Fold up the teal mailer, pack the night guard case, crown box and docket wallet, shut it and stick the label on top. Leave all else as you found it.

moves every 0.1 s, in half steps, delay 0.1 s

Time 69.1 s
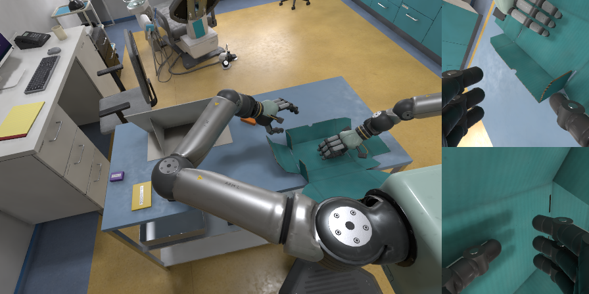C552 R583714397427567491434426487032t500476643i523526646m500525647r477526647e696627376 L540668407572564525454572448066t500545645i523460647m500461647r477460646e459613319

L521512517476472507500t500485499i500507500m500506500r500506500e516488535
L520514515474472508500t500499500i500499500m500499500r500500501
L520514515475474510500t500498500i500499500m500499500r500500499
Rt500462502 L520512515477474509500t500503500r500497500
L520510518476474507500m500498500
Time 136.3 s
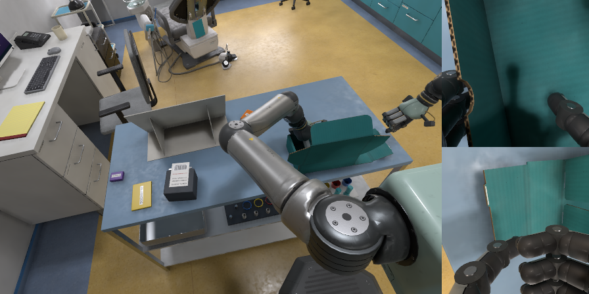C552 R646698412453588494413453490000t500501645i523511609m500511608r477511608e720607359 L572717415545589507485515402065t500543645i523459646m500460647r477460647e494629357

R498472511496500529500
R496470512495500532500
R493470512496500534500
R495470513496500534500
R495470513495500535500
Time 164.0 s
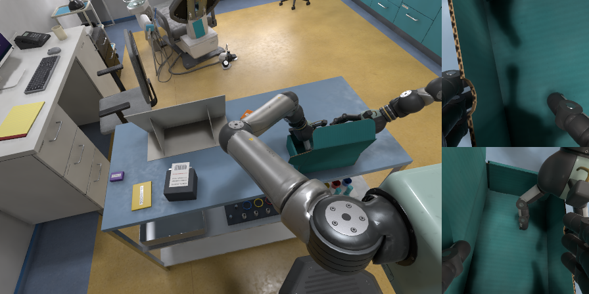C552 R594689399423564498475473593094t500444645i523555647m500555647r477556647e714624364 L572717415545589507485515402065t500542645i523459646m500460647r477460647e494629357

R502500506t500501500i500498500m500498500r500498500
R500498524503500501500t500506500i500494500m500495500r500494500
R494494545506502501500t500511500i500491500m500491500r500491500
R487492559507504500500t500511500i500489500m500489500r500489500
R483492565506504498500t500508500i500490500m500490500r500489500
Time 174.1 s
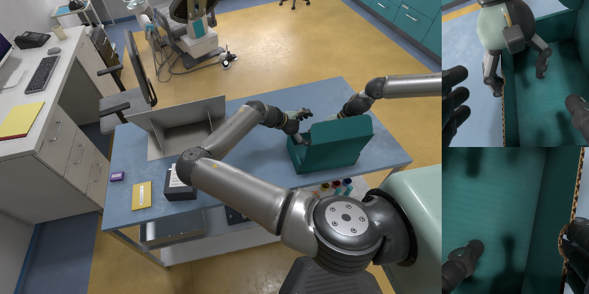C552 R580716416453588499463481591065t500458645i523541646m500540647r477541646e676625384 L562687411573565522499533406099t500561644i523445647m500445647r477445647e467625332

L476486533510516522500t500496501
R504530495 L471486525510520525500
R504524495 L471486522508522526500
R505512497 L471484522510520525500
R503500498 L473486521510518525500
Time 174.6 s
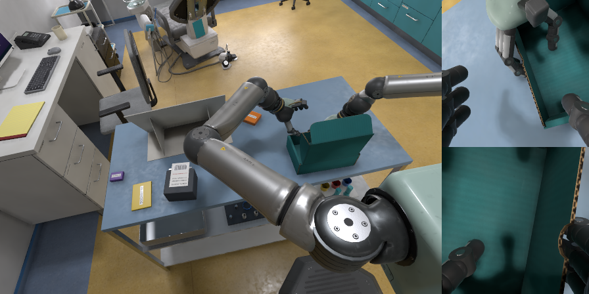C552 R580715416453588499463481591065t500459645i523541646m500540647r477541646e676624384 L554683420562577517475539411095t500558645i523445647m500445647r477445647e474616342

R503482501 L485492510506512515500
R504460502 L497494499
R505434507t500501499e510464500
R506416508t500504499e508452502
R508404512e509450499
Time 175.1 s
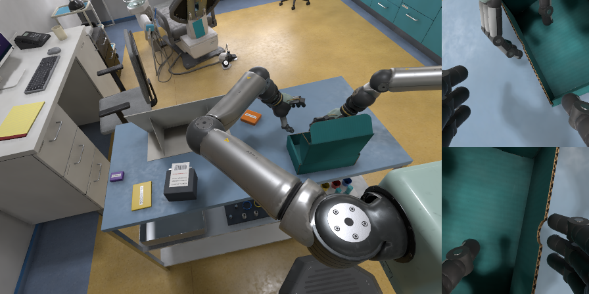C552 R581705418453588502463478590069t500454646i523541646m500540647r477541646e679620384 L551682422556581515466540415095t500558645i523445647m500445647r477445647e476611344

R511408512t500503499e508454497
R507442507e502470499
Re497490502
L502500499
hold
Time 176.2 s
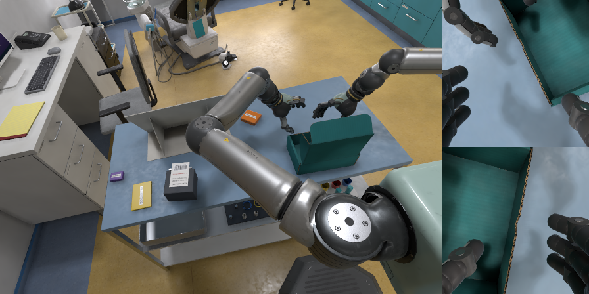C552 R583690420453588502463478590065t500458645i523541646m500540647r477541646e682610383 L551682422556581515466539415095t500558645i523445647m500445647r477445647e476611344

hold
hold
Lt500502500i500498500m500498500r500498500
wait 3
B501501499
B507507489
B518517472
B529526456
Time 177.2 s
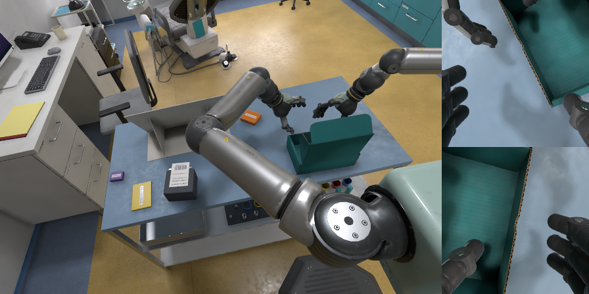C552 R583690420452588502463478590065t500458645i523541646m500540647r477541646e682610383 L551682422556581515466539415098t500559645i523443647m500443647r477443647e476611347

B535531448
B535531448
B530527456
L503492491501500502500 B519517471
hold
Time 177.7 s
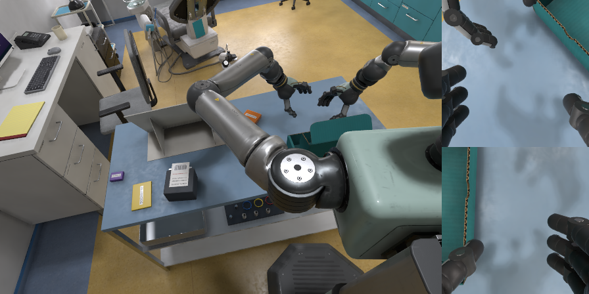C552 R592691439454588510481479596065t500458645i523541646m500540647r477541646e683610383 L561683446558581504451539422098t500559645i523443647m500443647r477443647e474611383

hold
hold
hold
hold
hold
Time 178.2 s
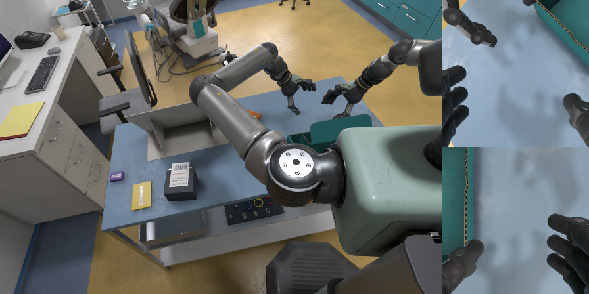C552 R595689438454588512483478596065t500458645i523541646m500540647r477541646e684610382 L564681446557582504449539424098t500559645i523443647m500443647r477443647e474610387

hold
hold
hold
hold
L463508510499498513500
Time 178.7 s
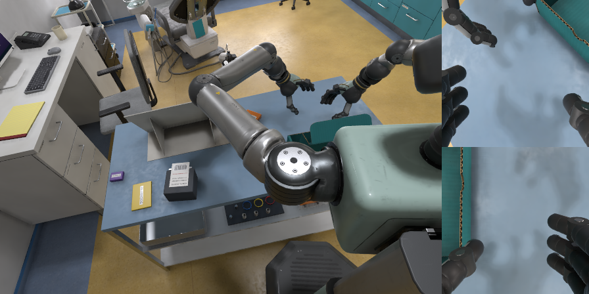C552 R594690439454588512483478596065t500458645i523541646m500540647r477541646e683610382 L563682447558582503449539424098t500559645i523443647m500443647r477443647e474610387

L428516522498496526500
L414518527497494531500
L413518525497494531500
L415516524497496531500
L415516524497496531500
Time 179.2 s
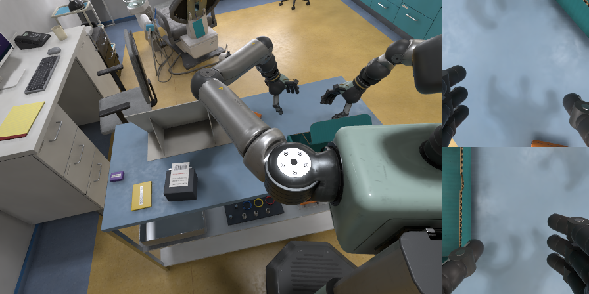C552 R594690439454588512483478596065t500458645i523541646m500540647r477541646e683610382 L548685452542591503445528421098t500559645i523443647m500443647r477443647e477606389

L418518525497494531500
L418518525497494531500
L419522524497496531500
L428524522498496528500
L444532517499496523500
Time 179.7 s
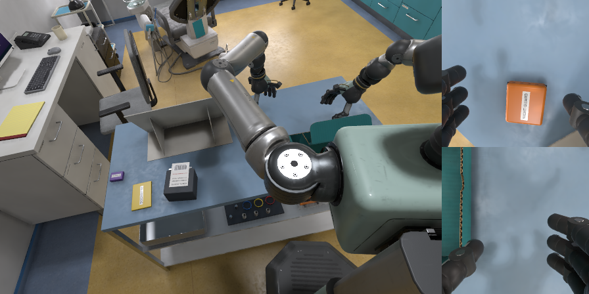C552 R594690439454588512483478596065t500458645i523541646m500540647r477541646e683610382 L522692460513599501444508418098t500559645i523443647m500443647r477443647e485603393

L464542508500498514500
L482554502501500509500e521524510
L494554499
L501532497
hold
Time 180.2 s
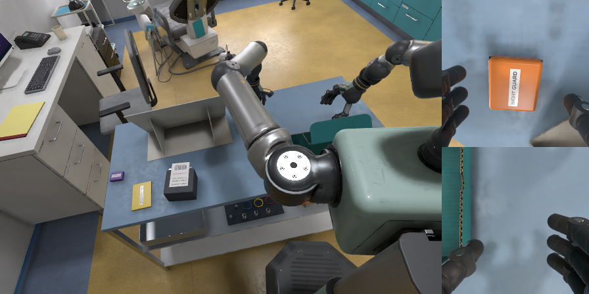C552 R594690439454588512483478596065t500458645i523541646m500540647r477541646e683611382 L512704463500600501444501417098t500559645i523443647m500443647r477443647e491608396

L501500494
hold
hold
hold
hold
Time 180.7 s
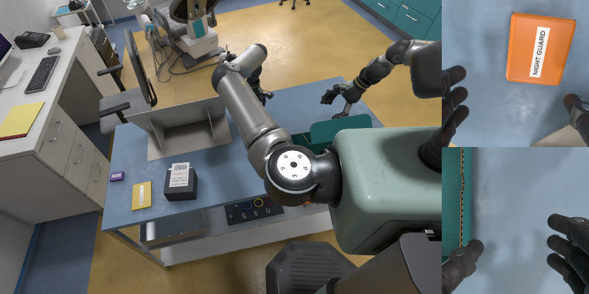C552 R594690439454588512483478596065t500458645i523541646m500540647r477541646e683611382 L513706463500600501444501417098t500559645i523443647m500443647r477443647e491609396

L506512477500502500500
L511526459500504500500
L510532457500504500500
L509532467502504499500
L506536481
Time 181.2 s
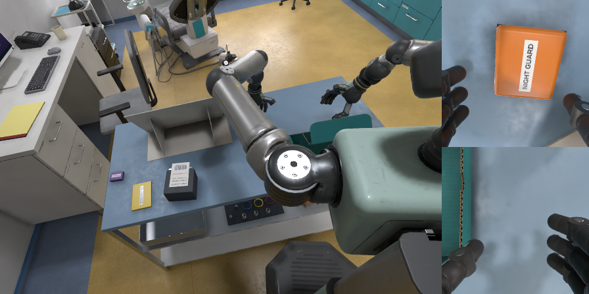C552 R594690439454588512483478596065t500458645i523541646m500540647r477541646e683611382 L514711457500600501442501418098t500559645i523443647m500443647r477443647e486610394

L503538491
L502524496
hold
L501498497500500500500
L501496497
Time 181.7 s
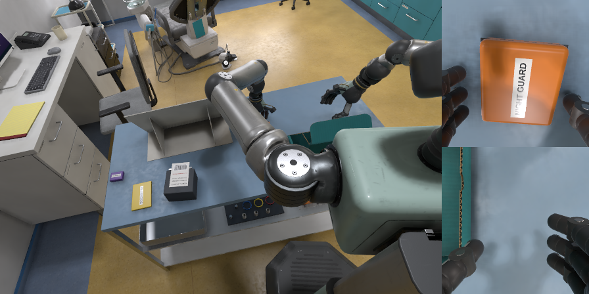C552 R594690439454588512483478596065t500458645i523541646m500540647r477541646e683611382 L515718455501600501442501419098t500559645i523443647m500443647r477443647e485615393

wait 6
Lt500495500i500503500m500503500r500503500
Lt500494500i500505500m500505500r500505500
hold
Li500505500m500505500r500505500
Li500505500m500505500r500505500
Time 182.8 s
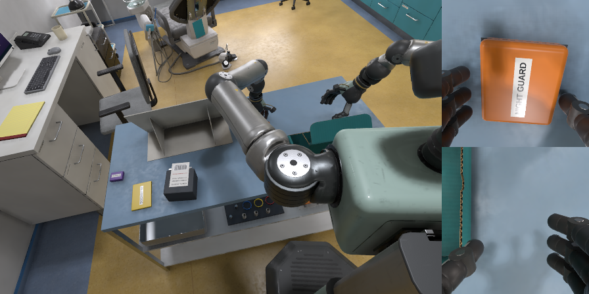C552 R594690439454588512483478596065t500458645i523541646m500540647r477541646e683611382 L515718455501600501442501419088t500554645i523449647m500449647r477449647e485615393

Lt500498500i500505500m500505500r500505500
Lt500497500i500505500m500505500r500505500
Lt500496500i500505500m500505500r500505500
Lt500496500i500505500m500505500r500505500
Lt500496500i500505500m500505500r500505500
Lt500496500i500505500m500505500r500505500
Lt500496500i500505500m500505500r500505500
Lt500499500i500505500m500505500r500505500
Li500501500m500501500r500501500
Lt500494500i500501500m500501500r500501500
Lt500489500i500503500m500503500r500503500
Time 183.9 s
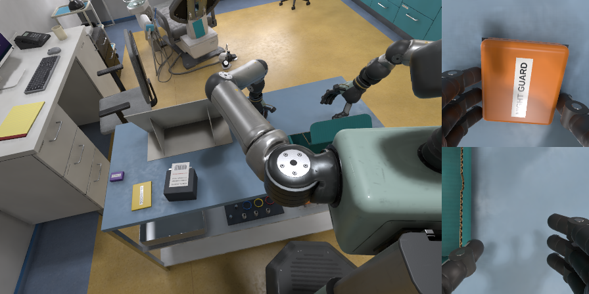C552 R594690439454588512483478596065t500458645i523541646m500540647r477541646e683611382 L515718455501600501442501419072t500549645i523459647m500459647r477459647e485615393

Lt500486500i500505500m500505500r500505500
hold
Lt500488499i500507499m500507499r500507499
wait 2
L501480497
L501458497
L501438497
L502428496e504460499
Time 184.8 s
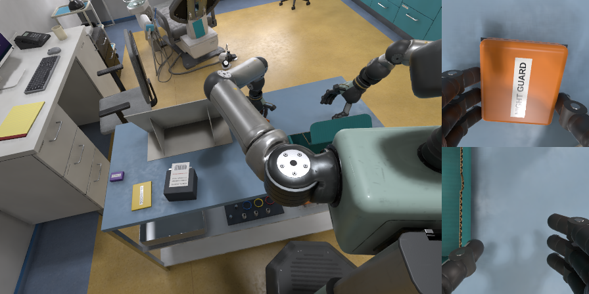C552 R594690439454588512483478596065t500458645i523541646m500540647r477541646e683611382 L515714455501600501442501419070t500548645i523460646m500460647r477460646e484612393

L507426493500502500500
L515434487500506500500
L530448477498510501500
L546464468498516501500e516464502
L561480458500522500500e516466502
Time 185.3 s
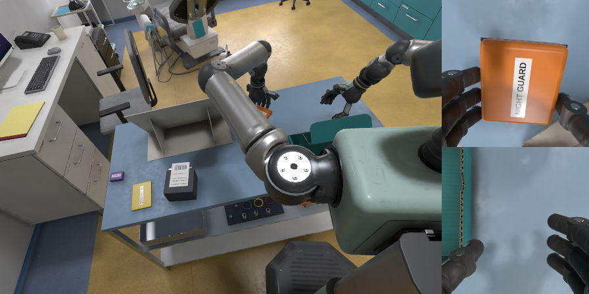C552 R594690439454588512483478596065t500458645i523541646m500540647r477541646e683611382 L518697452501600501438501421070t500548645i523460646m500460647r477460646e483603391

L570490450500526500500
L578494444500528500500
L578494444500528500500
L577496445500526500500
L576496448500526500500e536492514
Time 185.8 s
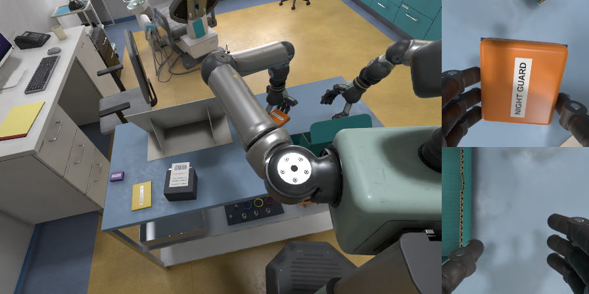C552 R594690439454588512483478596065t500458645i523541646m500540647r477541646e683611382 L535694441501600501423501436070t500548645i523460646m500460647r477460646e486597392

L577496445497528499500e542490515
L578496444499528498500
L578496444500528500500
L575498444500528500500
L573500440500528500500
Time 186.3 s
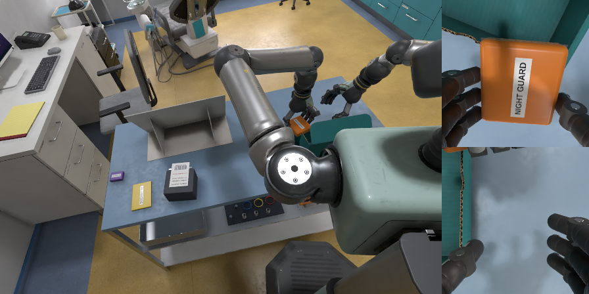C552 R594690439454588512483478596065t500458645i523541646m500540647r477541646e683611382 L556694426501600501409501458070t500548645i523460646m500460647r477460646e496595395

L569502438499528498500
L567504435499528498500e554498512
L561506437500524500500e553496510
L535504459500514500500
hold
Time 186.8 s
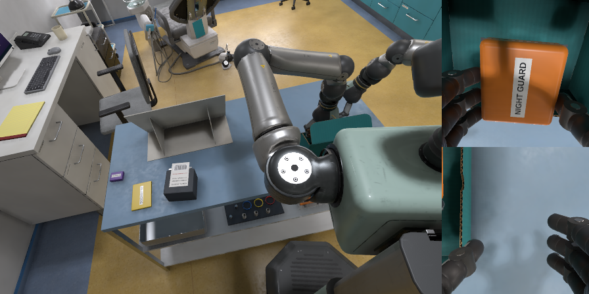C552 R594690439454588512483478596065t500458645i523541646m500540647r477541646e683611382 L577695408500600500401501485070t500548645i523460646m500460647r477460646e510594399

hold
hold
hold
hold
hold
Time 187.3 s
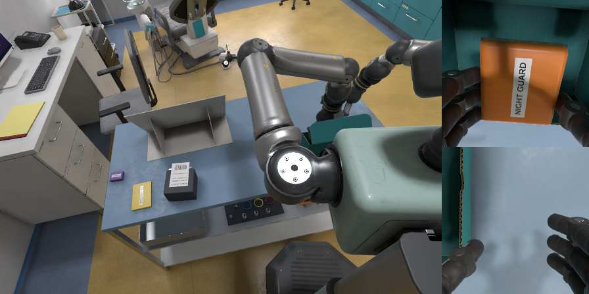C552 R594690439454588512483478596065t500458645i523541646m500540647r477541646e683611382 L578695407501600500401501487070t500548645i523460646m500460647r477460646e511595399

hold
hold
L497516499
L499534498
L498548497
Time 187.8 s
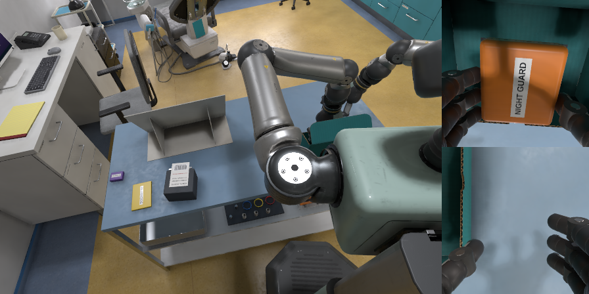C552 R594690439454588512483478596065t500458645i523541646m500540647r477541646e683611382 L578696407501600500401501487070t500548645i523460646m500460647r477460646e511596399

L499552498
L499552498
L501548497
L499542498
L498536497
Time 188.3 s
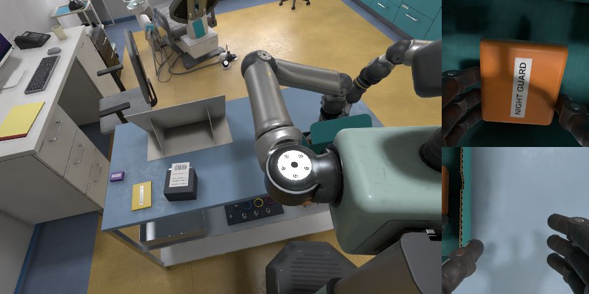C552 R594690439454588512483478596065t500458645i523541646m500540647r477541646e683611382 L578710407501600500401501487070t500548645i523460646m500460647r477460646e513605401

L499520498
Le503500501
hold
hold
hold
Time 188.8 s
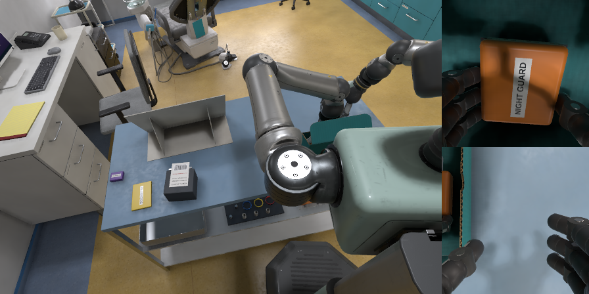C552 R594690439454588512483478596065t500458645i523541646m500540647r477541646e683611382 L578716407501600500401501487070t500548645i523460646m500460647r477460646e514608401

L501502497
L501506497
L499508498
L499508498
L499508498
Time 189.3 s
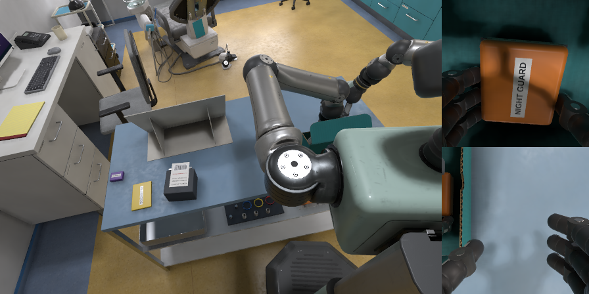C552 R594690439454588512483478596065t500458645i523541646m500540647r477541646e683611382 L578717407501600500401501487070t500548645i523460646m500460647r477460646e515609401

L499506498
L499498498
hold
hold
hold
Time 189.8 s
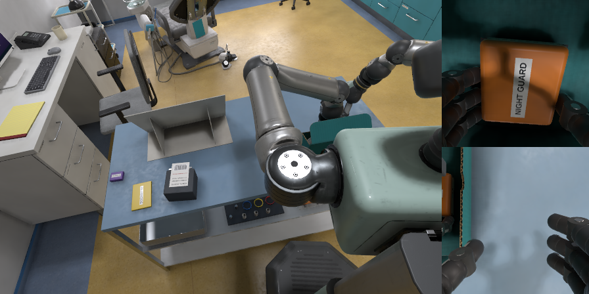C552 R594690439454588512483478596065t500458645i523541646m500540647r477541646e683611382 L578718407501600500401501487070t500548645i523460646m500460646r477460646e515609401

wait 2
Lt500492500i500504500m500504500r500504500
Lt500498500i500501500m500501500r500501500
Lt500501500i500499500m500499500r500499500
hold
Lt500501500i500499500m500499500r500499500
Lt500501500i500499500m500499500r500499500
Lt500504500i500496500m500496500r500496500
Lt500508500i500490500m500490500r500490500
Li500489500m500489500r500489500
Lt500504500m500492500r500492500
Lt500501500
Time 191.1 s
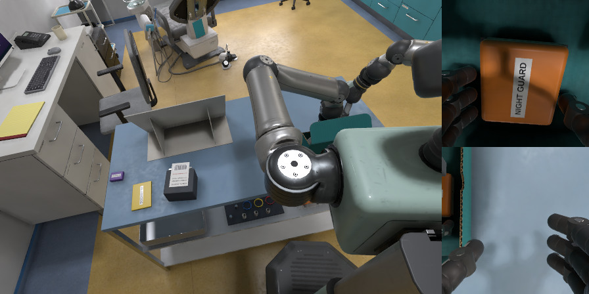C552 R594690439454588512483478596065t500458645i523541646m500540647r477541646e683611382 L578718407501600500401501487087t500555645i523451647m500451647r477451647e515609401

Lt500498500
hold
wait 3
R506490491504486495500t500497500i500502500m500503500r500502500 L498480497
R514480485505472489500t500494500i500506500m500506500r500506500 L497458495500502500500
R516476484505466487500t500491500i500509500m500509500r500509500 L497440495
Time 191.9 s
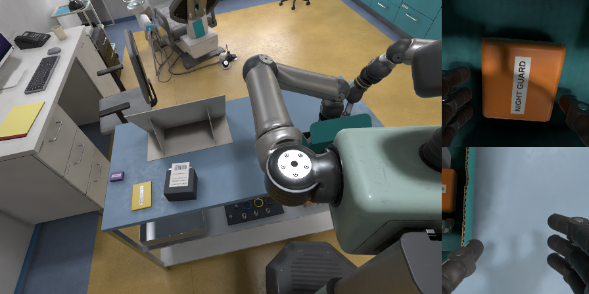C552 R595690438455589511479477595066t500458645i523541646m500541647r477541646e683610382 L578716407501600500401501487090t500555645i523447646m500447647r477447647e514609401

R516478484505464487500t500489500i500511500m500511500r500511500 L498432497
R516476484505464487500t500488500i500512500m500512500r500512500 L493426505500498500500
R516478484505466487500t500487500i500512500m500512500r500512500 L486428512500496500500e480454489
R516478484505466487500t500488500i500511500m500510500r500511500 L467442530500492500500e469460487
R515478483505466487500m500507500r500507500 L451460545500486500500
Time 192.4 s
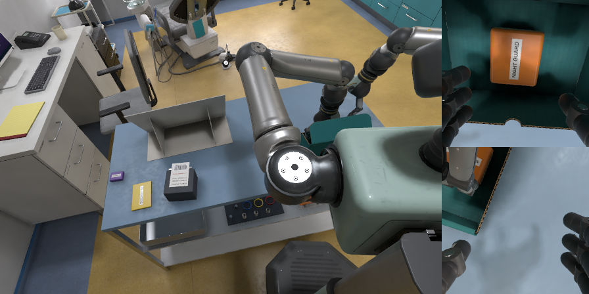C552 R600683434465594502443477579098t500442645i523557647m500558647r477557647e680601383 L576697409501600500401501486090t500555645i523447646m500447647r477447647e510597399

R514478485505466487500 L441476548500480500500
R516478484505466487500e480462499 L438482540500476500500e458484485
R515478483504468488500 L441490521500470500500e466474482
R516476482505466487500 L445490508501466502500
R516478482505466487500 L448492499501464502500
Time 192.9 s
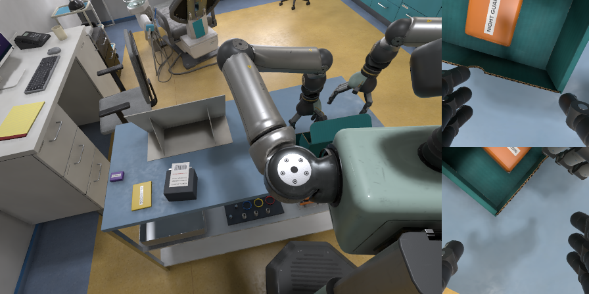C552 R605678430477597497419482556109t500436645i523562647m500562647r477562647e677591382 L560692419501600500407501464090t500555645i523447646m500447647r477447647e498591395

R516478482505466487500 L448494499500464500500
R516478484507466488500 L448494499500464500500
R516478484504466488500 L448494499500464500500
R516480482504466488500 L448492499500464500500
R516478482505466487500 L448492499500464500500
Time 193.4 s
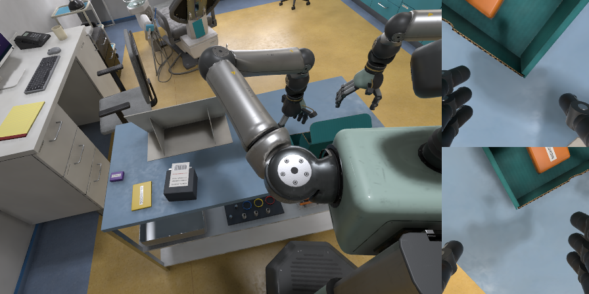C552 R609673426488599497405489529109t500436645i523562647m500562647r477562647e673583381 L548690419501600501422501437090t500555645i523447646m500447647r477447647e485592390

R516478482505466487500 L448492499500464500500e467498479
R515480483507470488500 L453494498500466500500e474488479
R511488488504482492500 L472496498500478500500
R505496497501494497500
R502498499 L503498501
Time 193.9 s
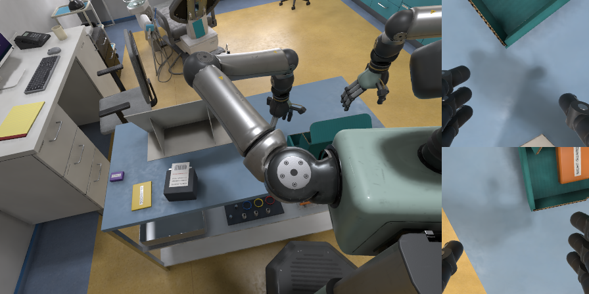C552 R613668422499600500400499501109t500436645i523562647m500562647r477562647e671576378 L535689419501600501445501417090t500555645i523447646m500447647r477447647e476591384

L503498501
R501498497
hold
hold
L502496496
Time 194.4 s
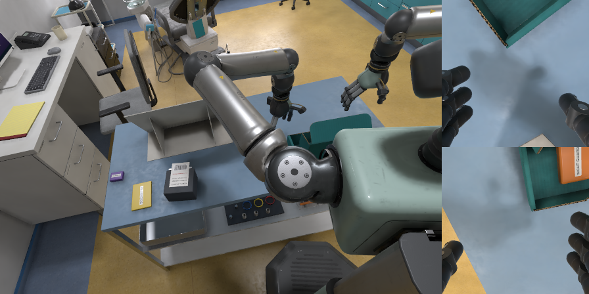C552 R613668422499600500400499501109t500436645i523562647m500562647r477562647e671576378 L535689419501600501445501417090t500555645i523447646m500447647r477447647e476591384

R501498497
hold
hold
B500502500
B498509501
B496520503
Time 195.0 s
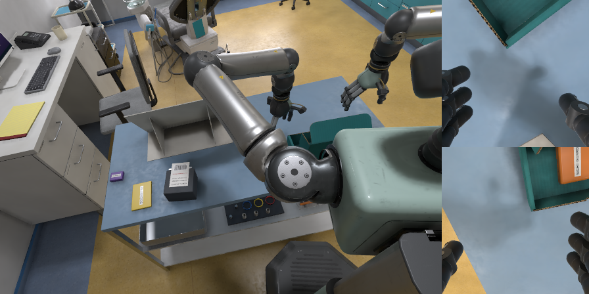C552 R613668422499600500400499501109t500436645i523562647m500562647r477562647e670576378 L536689419501600501445501417090t500555645i523447646m500447647r477447647e476591384

L495500496500500500500 B494531505
L488500496 B492540506
B490547508
B489553509
B488559509
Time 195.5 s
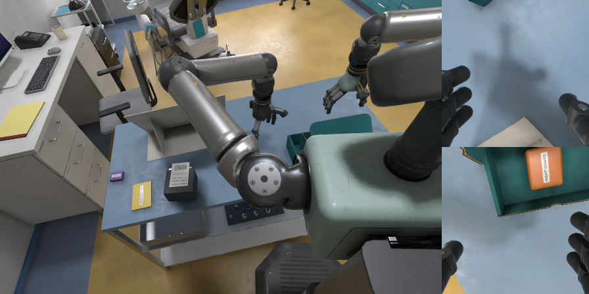C552 R592668420499600500400499499109t500436645i523562647m500562647r477562647e651576378 L515689416501600501446501416090t500555645i523447646m500447647r477447647e456591380

B487562509
B486564510
B487564510
B487562510
B487560509
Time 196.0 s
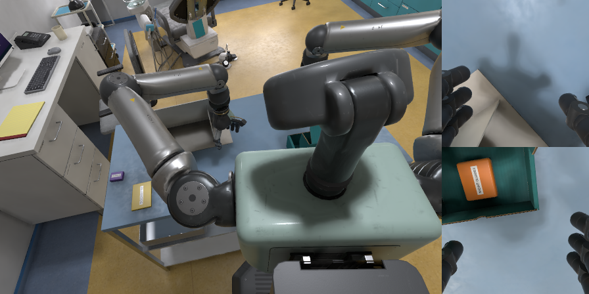C552 R558668416499600500400499496109t500436645i523562647m500562647r477562647e614576375 L480689409501600501449501414090t500555645i523447646m500447647r477447647e419591370

B489553508
B491547508
B492539506
B494532505
B496521503
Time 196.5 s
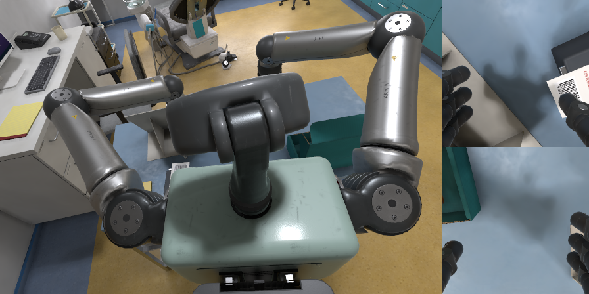C552 R521668411500600500400500492109t500436645i523562647m500562647r477562647e583576372 L444689401501600501452501412090t500555645i523447646m500447647r477447647e389591361

B498510502
B499505501
B499510502
B498520503
B497530504
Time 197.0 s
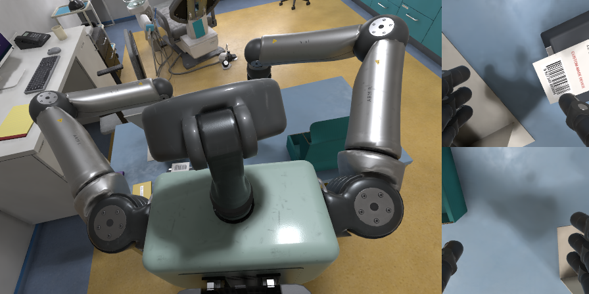C552 R514668410499600500400499492109t500436645i523562647m500562647r477562647e575576371 L437689399501600501453501412090t500555645i523447646m500447647r477447647e380591359

B496539506
B495547507
B494554508
B493559509
B493562509
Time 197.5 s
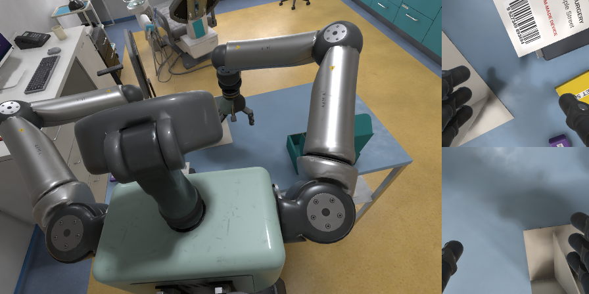C552 R488668407499600500401499489109t500436645i523562647m500562647r477562647e550576370 L411689395501600501455501411090t500555645i523447646m500447647r477447647e356591353

B493563510
B493565510
B493563510
B493559509
B494555509
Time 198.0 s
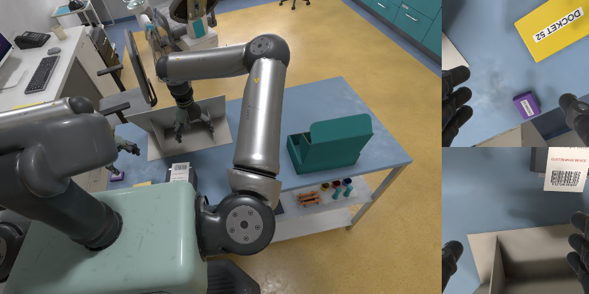C552 R448668401499600500401499485109t500436645i523562647m500562647r477562647e512576367 L372689386501600501458501409090t500555645i523447646m500447647r477447647e319591343

B495550508
B496543506
B496533505
B497525504
B498515502
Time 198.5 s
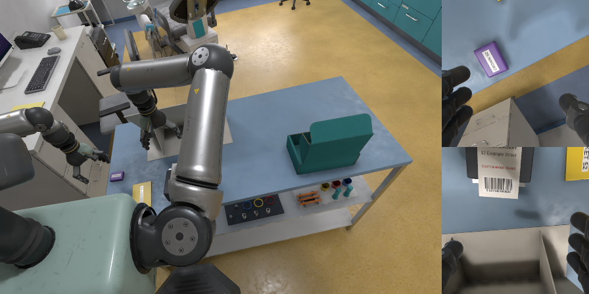C552 R419668397500600500401500483109t500436645i523562647m500562647r477562647e484576364 L343689380501600501461501408090t500555645i523447646m500447647r477447647e292591335

hold
hold
hold
hold
hold
